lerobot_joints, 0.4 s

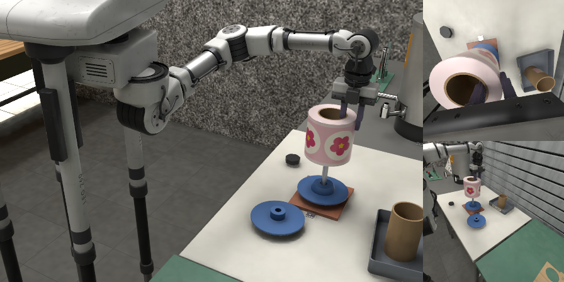R joints -73 103 82 87 -103 -98 -99, 727 259 263, 0 0 -100, 99 -11 0, 30. Torso joints 643. Base. Camera 755 -974 867, -28 82 -49, 94 33 0
{"j1.pos": -73.2, "j2.pos": 103.1, "j3.pos": 82.5, "j4.pos": 87.3, "j5.pos": -103.1, "j6.pos": -97.7, "j7.pos": -99.5, "grip.pos": 27, "t1.pos": 643.0, "forward.pos": 0.0, "left.pos": 0.0, "turn_left.pos": 0.0}

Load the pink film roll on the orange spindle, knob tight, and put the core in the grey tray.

{"j1.pos": -73.4, "j2.pos": 97.3, "j3.pos": 88.5, "j4.pos": 90.5, "j5.pos": -97.9, "j6.pos": -92.6, "j7.pos": -100.9, "grip.pos": 0, "t1.pos": 642.2, "forward.pos": -0.1, "left.pos": -0.1, "turn_left.pos": 0.0}
